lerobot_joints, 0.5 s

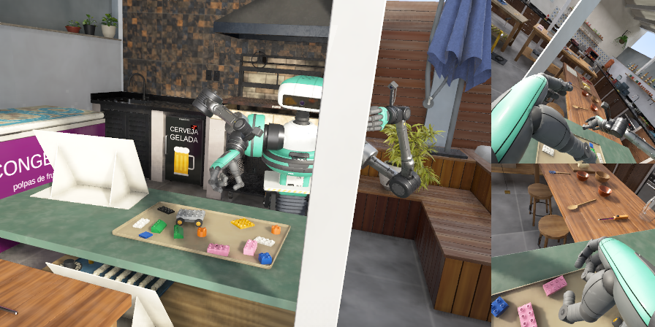R joints -36 139 45 93 81 -63 111, 650 -256 187, 29 23 -93, 60 -80 -1, 25, tips 16 18 106, 17 72 108, 6 44 74, -10 40 66, -21 39 59. L joints 56 45 2 125 84 -68 85, 452 136 430, 9 -98 -16, -99 -8 -8, 96, tips 15 12 123, 21 -106 124, 4 -106 125, -13 -107 122, -28 -104 102. Torso joints 210. Base. Camera 1740 -157 568, -97 -4 -25, -6 100 7
{"right_j1.pos": -36.0, "right_j2.pos": 139.5, "right_j3.pos": 45.3, "right_j4.pos": 92.8, "right_j5.pos": 80.9, "right_j6.pos": -62.8, "right_j7.pos": 110.9, "right_grip.pos": 26, "right_thumb_x.pos": 15.8, "right_thumb_y.pos": 18.0, "right_thumb_z.pos": 106.4, "right_index_x.pos": 16.5, "right_index_y.pos": 72.4, "right_index_z.pos": 107.8, "right_middle_x.pos": 6.1, "right_middle_y.pos": 43.6, "right_middle_z.pos": 74.3, "right_ring_x.pos": -9.7, "right_ring_y.pos": 40.1, "right_ring_z.pos": 66.2, "right_little_x.pos": -20.9, "right_little_y.pos": 39.3, "right_little_z.pos": 59.3, "left_j1.pos": 56.4, "left_j2.pos": 45.4, "left_j3.pos": 2.4, "left_j4.pos": 125.1, "left_j5.pos": 84.5, "left_j6.pos": -67.7, "left_j7.pos": 85.1, "left_grip.pos": 100, "left_thumb_x.pos": 15.1, "left_thumb_y.pos": 12.0, "left_thumb_z.pos": 123.1, "left_index_x.pos": 21.1, "left_index_y.pos": -105.6, "left_index_z.pos": 124.2, "left_middle_x.pos": 4.0, "left_middle_y.pos": -106.2, "left_middle_z.pos": 125.3, "left_ring_x.pos": -12.6, "left_ring_y.pos": -106.9, "left_ring_z.pos": 121.5, "left_little_x.pos": -28.1, "left_little_y.pos": -104.4, "left_little_z.pos": 102.2, "t1.pos": 209.7, "forward.pos": 0.0, "left.pos": 0.0, "turn_left.pos": 0.0}

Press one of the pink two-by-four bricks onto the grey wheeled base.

{"right_j1.pos": -52.2, "right_j2.pos": 146.6, "right_j3.pos": 56.2, "right_j4.pos": 78.7, "right_j5.pos": 77.9, "right_j6.pos": -69.5, "right_j7.pos": 101.4, "right_grip.pos": 24, "right_thumb_x.pos": 16.5, "right_thumb_y.pos": 20.3, "right_thumb_z.pos": 106.4, "right_index_x.pos": 16.5, "right_index_y.pos": 73.4, "right_index_z.pos": 107.9, "right_middle_x.pos": 6.1, "right_middle_y.pos": 43.6, "right_middle_z.pos": 74.8, "right_ring_x.pos": -10.2, "right_ring_y.pos": 40.1, "right_ring_z.pos": 66.2, "right_little_x.pos": -20.9, "right_little_y.pos": 38.3, "right_little_z.pos": 59.3, "left_j1.pos": 56.6, "left_j2.pos": 45.4, "left_j3.pos": 2.4, "left_j4.pos": 125.1, "left_j5.pos": 84.5, "left_j6.pos": -67.7, "left_j7.pos": 85.2, "left_grip.pos": 100, "left_thumb_x.pos": 15.1, "left_thumb_y.pos": 12.0, "left_thumb_z.pos": 123.1, "left_index_x.pos": 21.1, "left_index_y.pos": -105.6, "left_index_z.pos": 124.2, "left_middle_x.pos": 4.0, "left_middle_y.pos": -106.2, "left_middle_z.pos": 125.3, "left_ring_x.pos": -12.6, "left_ring_y.pos": -106.9, "left_ring_z.pos": 121.5, "left_little_x.pos": -28.1, "left_little_y.pos": -104.4, "left_little_z.pos": 102.2, "t1.pos": 209.1, "forward.pos": 0.1, "left.pos": -0.1, "turn_left.pos": 0.0}
